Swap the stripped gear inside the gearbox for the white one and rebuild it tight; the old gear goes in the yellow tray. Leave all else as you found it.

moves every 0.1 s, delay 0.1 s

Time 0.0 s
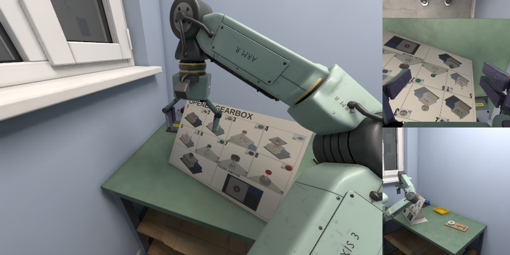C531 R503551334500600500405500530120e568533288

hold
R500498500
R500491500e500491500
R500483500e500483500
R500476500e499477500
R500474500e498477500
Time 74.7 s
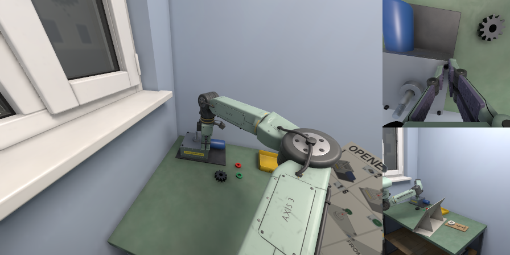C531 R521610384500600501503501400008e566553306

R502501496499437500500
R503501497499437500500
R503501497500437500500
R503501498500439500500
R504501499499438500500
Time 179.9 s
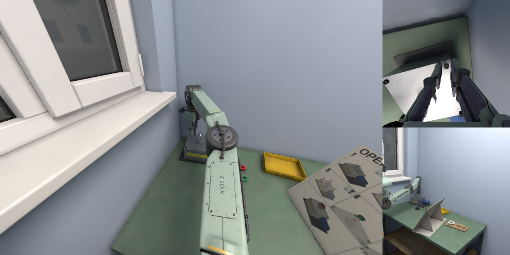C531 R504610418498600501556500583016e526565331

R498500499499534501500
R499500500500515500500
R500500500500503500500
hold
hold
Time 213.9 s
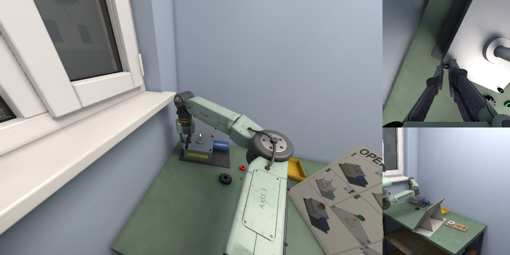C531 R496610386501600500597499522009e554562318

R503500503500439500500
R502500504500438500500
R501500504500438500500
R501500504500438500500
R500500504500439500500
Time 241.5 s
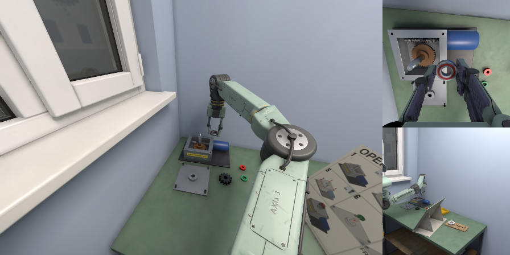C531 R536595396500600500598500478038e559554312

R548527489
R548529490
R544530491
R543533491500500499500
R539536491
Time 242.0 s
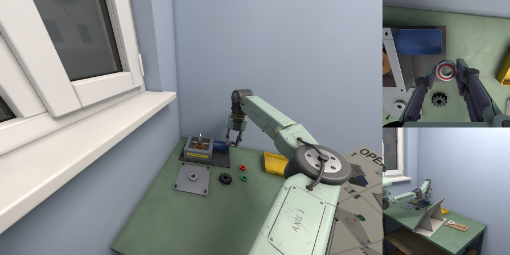C531 R560610390500600500598500478038e573562303

R533536493
R522534495
R513530497
R505523499
R501516499
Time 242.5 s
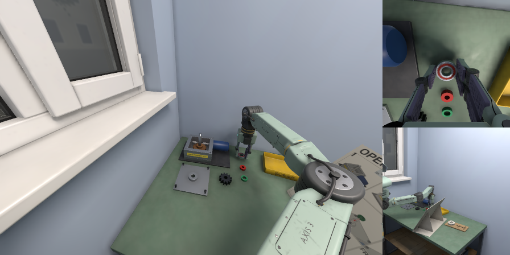C531 R573627387500600500598500478038e579571297

R500508500
hold
hold
hold
R500500500500500500511
hold
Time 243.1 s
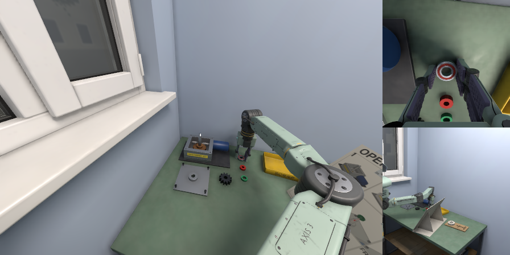C531 R573630387500600500598500478038e580573297

hold
hold
R499494500
R499484500
R494472502
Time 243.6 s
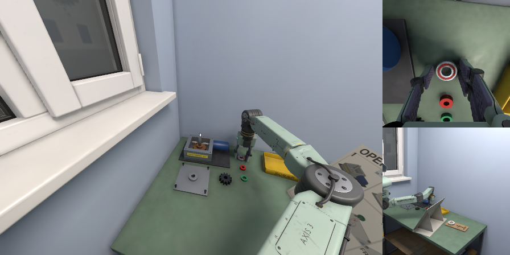C531 R573630387500600500598500478049e580572297

R484465504
R472462506
R464461508
R460464509
R458468509
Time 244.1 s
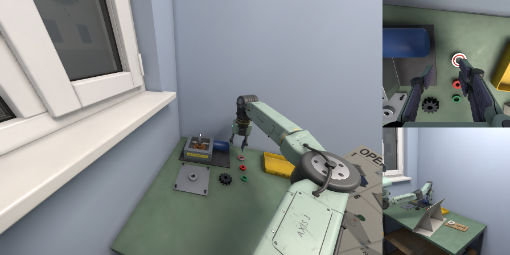C531 R562612390500600500598500478049e575563301

R455470510
R453471510
R451474510
R452478510
R452481511
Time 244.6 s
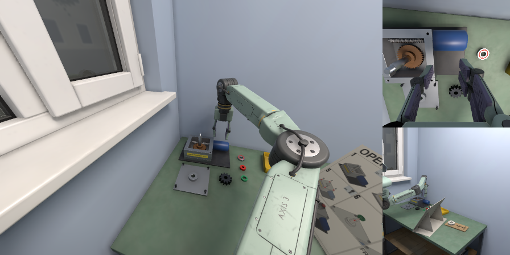C531 R539596395500600500598500478049e563555310

R453486510
R458494509
R469503507
R481507504
R492506502
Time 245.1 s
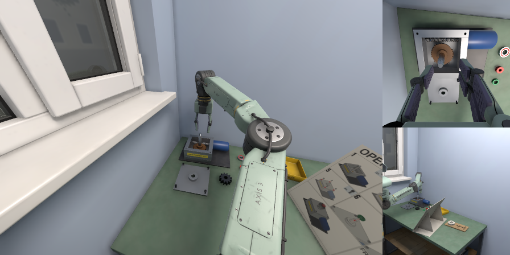C531 R517591400500600500598500478049e549553318

hold
hold
hold
R500511500
R500523500
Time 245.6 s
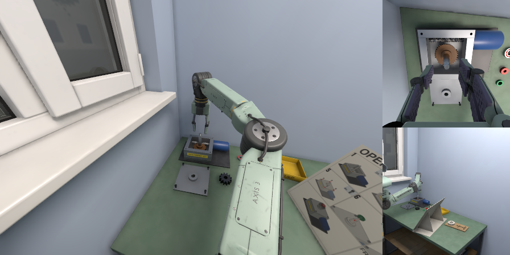C531 R515593400500600500598500478049e548553319

R501535500
R501539500
R500539500
R500537500
R500529500
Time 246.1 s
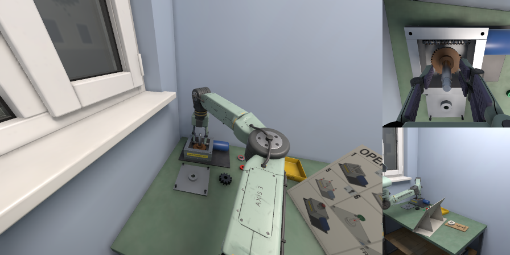C531 R515611400500600500598500478049e552561319

R500518500
R500509499
hold
R500500500
R500500500500500501460
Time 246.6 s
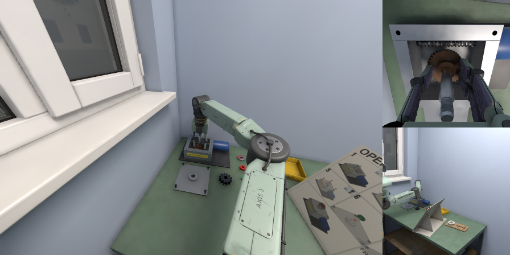C531 R515618400500600500598500478049e554565319

R500500500500500500460
R500500500500500500460
R499500500500500500460
R500500500500500500464
hold
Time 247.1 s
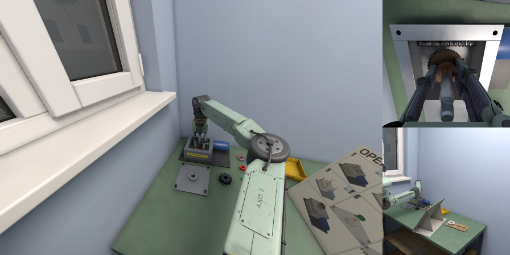C531 R515618400500600500598500478034e554565319

hold
hold
hold
hold
R500489500
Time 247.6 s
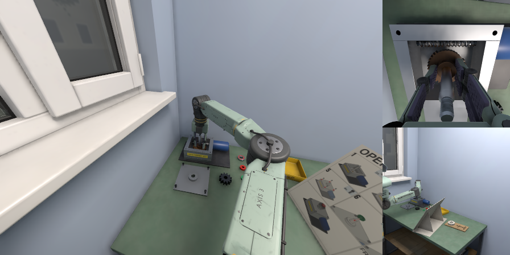C531 R515618400500600500598500478034e554565319

R500476500
R500464500
R500460500
R500457500
R500457500
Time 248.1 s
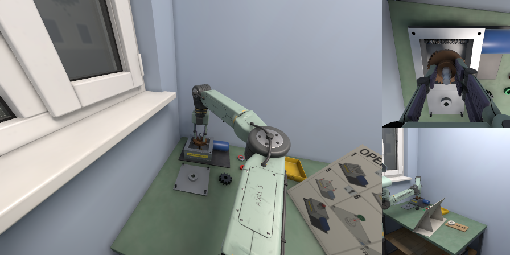C531 R515605400500600500598500478033e552559319

R503460499
R509464498
R527478493
R545491488
R554501485
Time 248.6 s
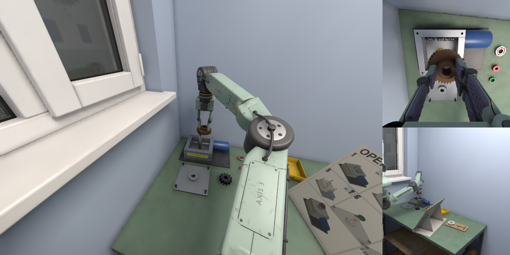C531 R519587399500600500598500478033e549550317

R554505485
R553508485
R553509485
R554510485
R553510485
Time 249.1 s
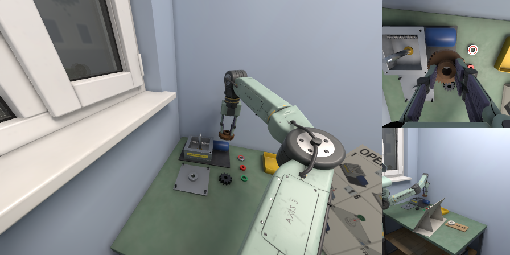C531 R550590390500600500598500478033e566552305

R554511485
R553511485
R553513485
R553514485
R552514485
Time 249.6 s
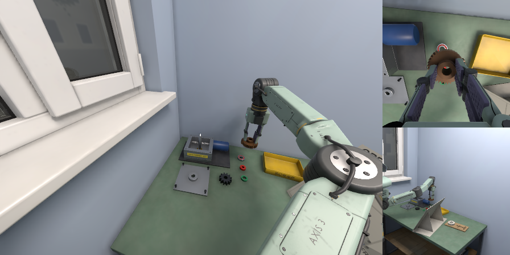C531 R576595383500600500598500478033e577556295

R552514485
R552515486
R553517485
R548519486
R545520487
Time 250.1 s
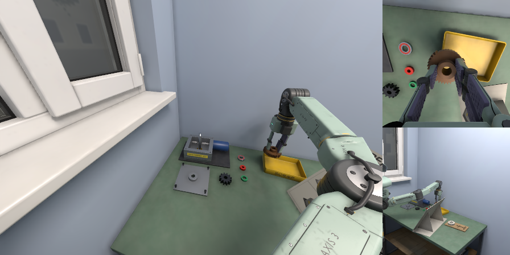C531 R605604374500600500598500478033e582561289

R535518490
R525517493
R513510497
hold
R500499500
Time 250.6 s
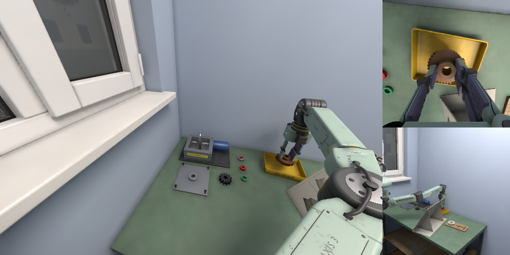C531 R619612370500600500598500478033e584566288

hold
R500501500
R499508498
R498517496
R498523497
R500524499500500501500
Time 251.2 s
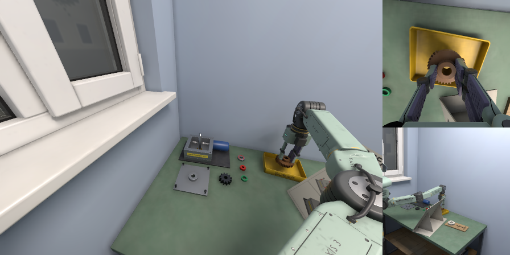C531 R619616370500600500598500478033e586567286

R500521500
R500515500
R499507500
R500502500
hold
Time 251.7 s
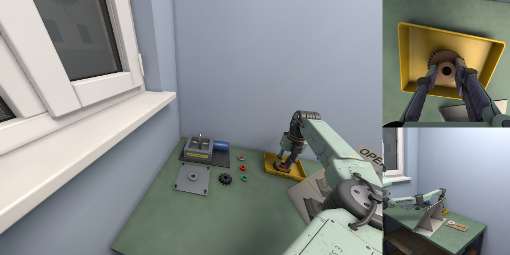C531 R619625369500600500598500478034e587571285

hold
R500501500500500500512
hold
hold
hold
R500498500
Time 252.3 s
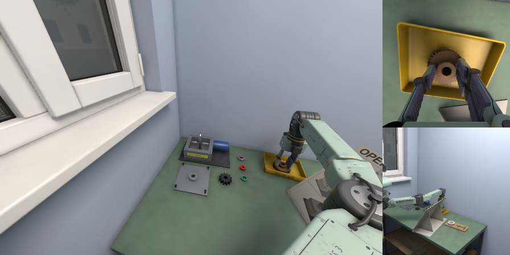C531 R619625369500600500598500478045e587572285

R500490500
R499479500500500500504
R495468498501500500500
R489463495502500500500
R483457492502500500500e502481484
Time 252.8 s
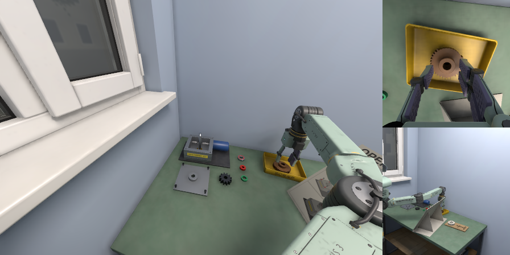C531 R618617369500600500598500478050e587568285

R480455490503500499500e504482483
R478454490503500500500e501478482
R476455489503500500500e500477482
R475455489503500500500
R474456489503500500500
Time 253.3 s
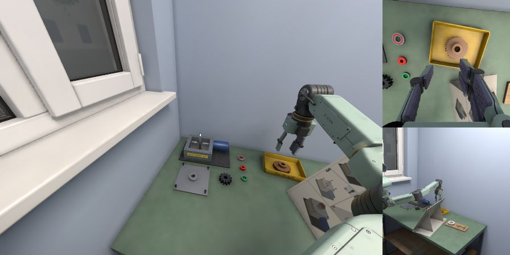C531 R608594364501600506598500478050e588557276

R474456488503500500500
R474457488503500500500
R473457488503500500500
R473459488503500501500
R471459487503500501500
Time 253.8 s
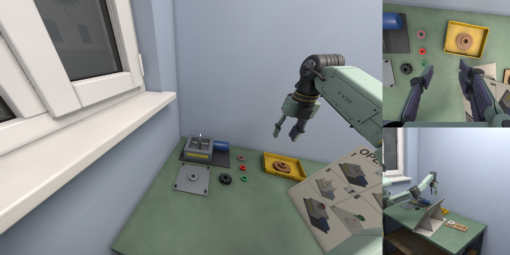C531 R595574359502599512598500478050e586546268

R471461487503500500500
R472466487502500500500
R475472488502500500500
R485485493
hold
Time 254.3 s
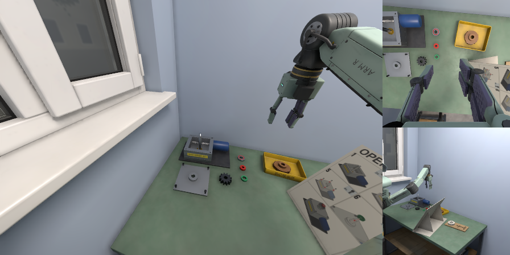C531 R579553351503598517598501478050e582536262

hold
R501500501
hold
R500500500
B499498500
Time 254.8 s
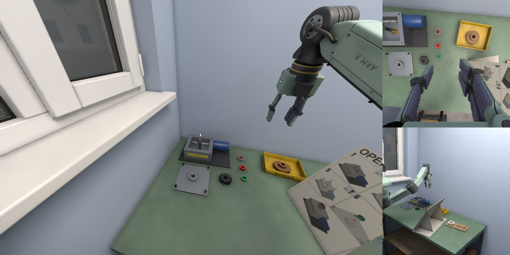C531 R578551351502598518598502478050e581536262

B499495500
B498492500
B496489500
B495485500
B494481500
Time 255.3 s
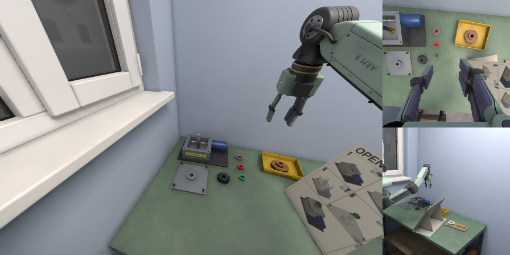C531 R578552351502598517598502478050e581536262

B493478500
B492476500
B491473500
B490469500
B489467500
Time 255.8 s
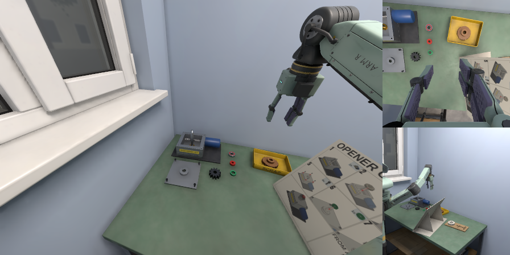C531 R578552351502598517598501478050e583536261

B488465500
B488463500
B487461500
B487459500
B486457500
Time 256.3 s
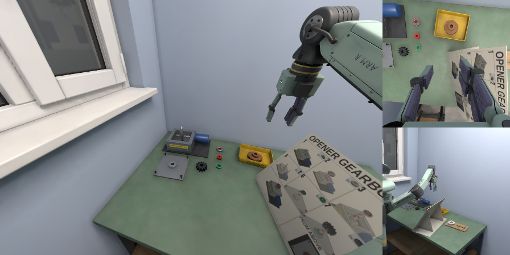C531 R578552351502598517598502478050e581536262

B486456500
B485454500
B485454500
B485454500
B484453500
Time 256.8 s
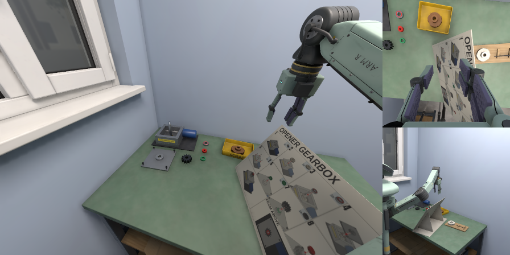C531 R578552351502598517598502478050e581536262

B485453499
B485453499
B485453500
B485454500
B485455500
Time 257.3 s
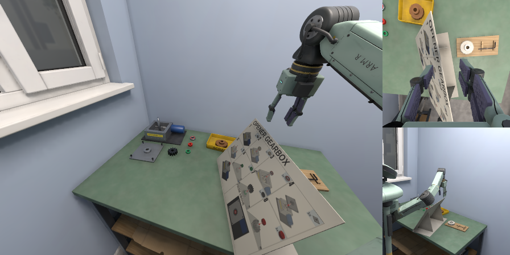C531 R578552351502598517598502478050e583536260

B485456500
B486458500
B487460500
B488461500
B488463500
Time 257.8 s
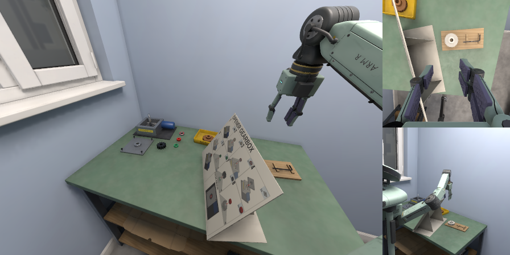C531 R578552351502598518598502478050e581536262

B489465500
B489468500
B490471500
B491474500
B493476500
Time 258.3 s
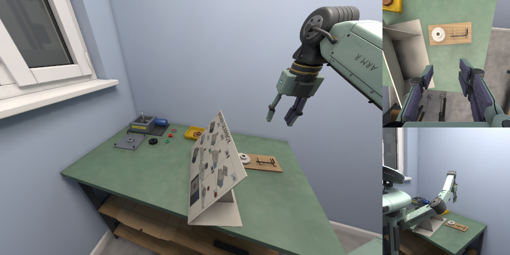C531 R578552351502598518598502478050e581536262

B494479500
B494483500
B495486500
B497490500
B498493500
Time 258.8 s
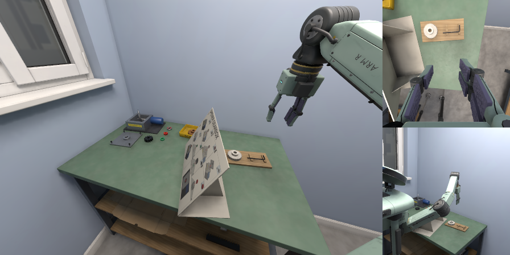C531 R578552351502598518598502478050e581536262

hold
hold
hold
hold
hold
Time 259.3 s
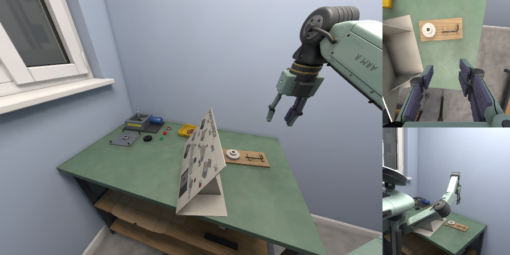C531 R578552351502598517598502478050e581536262

hold
R499501501
R496506508
R493513516499500500500
R489524524498500500500
R487534528497500501500
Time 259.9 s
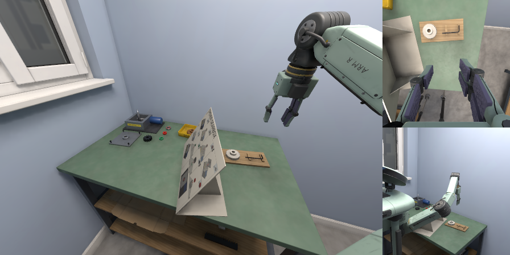C531 R577554354502599517598501478050e581536264

R487540529496500501500
R487543530496500500500
R486544529497500500500
R486545528497500500500
R488545527497500501500
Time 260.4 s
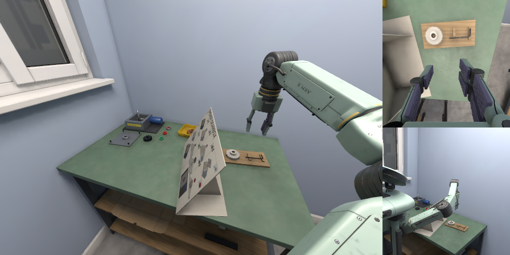C531 R570575369501599510598501478050e580544279

R488546527497500501500
R488546526497500500500
R488546526497500500500
R489545523497500500500
R491542520497500500500
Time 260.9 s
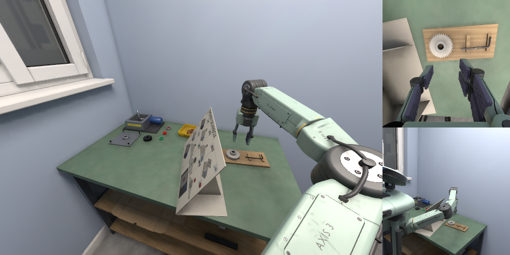C531 R563598383500600503598500478050e577554293

R493536515
R496527510499500500500
R498515505
hold
R500500500
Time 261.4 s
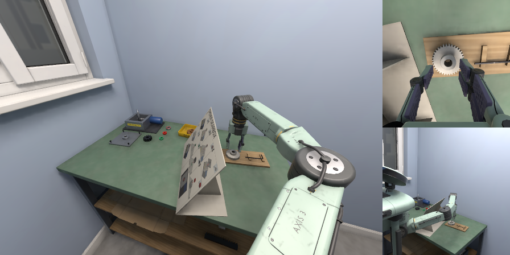C531 R560615390500600499598500478050e574563302

hold
R501501500
R503509501
R505517501501501500500
R504519501
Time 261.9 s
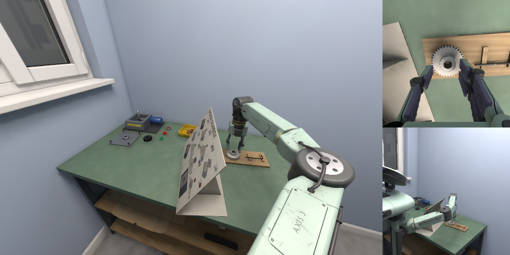C531 R561617390500600500598500478050e574563302

R501515500
R499509500
hold
hold
R500500500500500500460
R500500500500500500460
R500500500500500500460
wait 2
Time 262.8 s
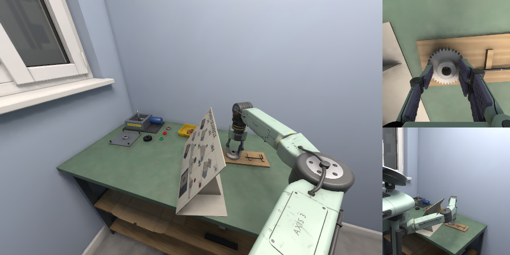C531 R561623390500600501597500477050e576566301

hold
R500500500500500500460
R500500500500500500460
R500500500500500500465
hold
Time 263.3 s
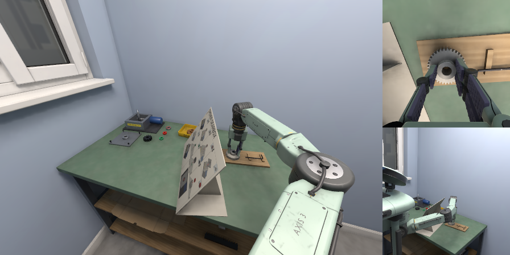C531 R561623390500600501597500477034e576566301

hold
hold
hold
hold
R500490500
R500479499
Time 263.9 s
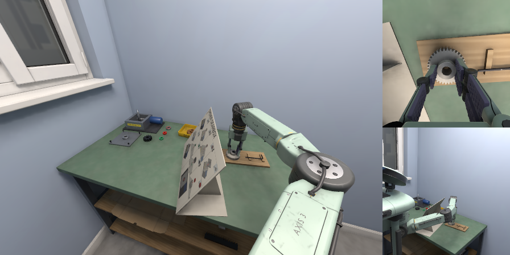C531 R561623390500600501597500477034e576566301

R500467495
R499462489501499500500
R499457483503500500500
R498454479503500500500
R498452476503500500500
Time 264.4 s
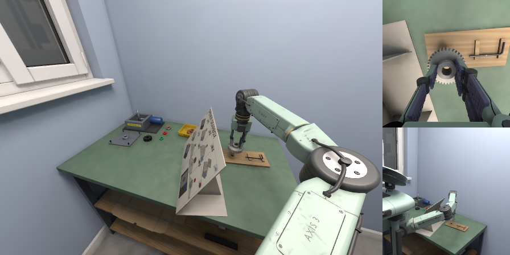C531 R561604385501600504597500477034e576558296

R497454476503500501500
R498455475503500501500
R498455474503500500500
R497455473502500500500
R497455472502500500500
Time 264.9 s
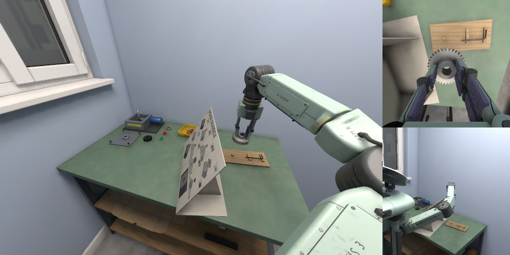C531 R560580372501599510597502478034e579546283

R497456472503500501500
R497456471503500501500
R497457470503500500500
R498460470503500500500
R498465471
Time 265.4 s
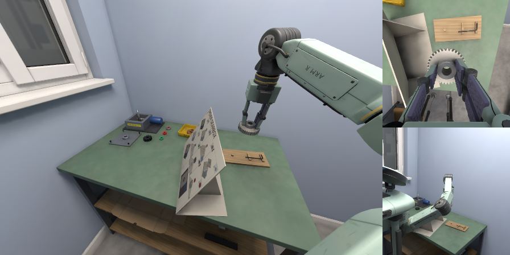C531 R558557357501599516597503478034e579536270

R498472474501500500500
R498484485
hold
hold
hold
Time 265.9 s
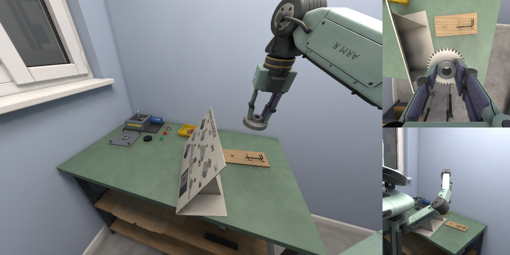C531 R557548348501598518597503478034e578531262

hold
hold
Re504507504
Re507512508
hold
hold
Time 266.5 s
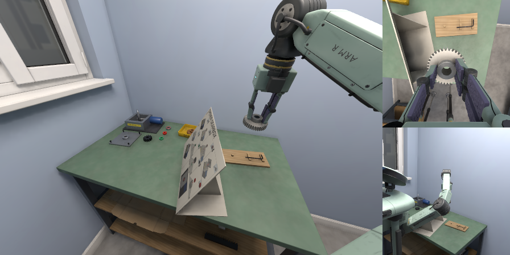C531 R557548349500598518597503478034e580534263

R500499499
hold
R500499500
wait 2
B501502500
B501504500
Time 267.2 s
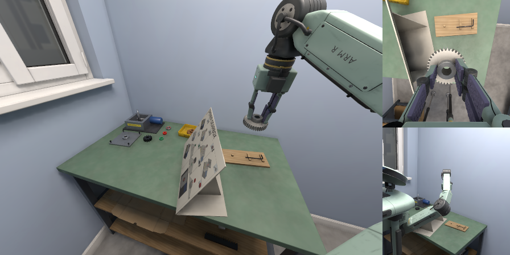C531 R557548349501598518597503478034e580535264

B502508500
B504511500
B505515500
B506518500
B507521500
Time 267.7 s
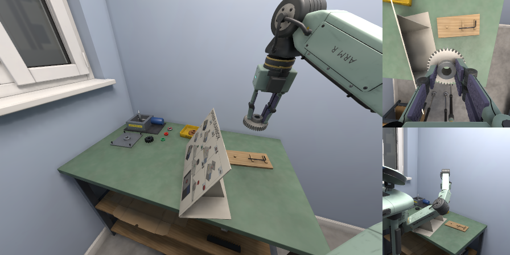C531 R557548349500598518597503478034e580535264

B508524500
B509527500
B510530500
B511533500
B511535500
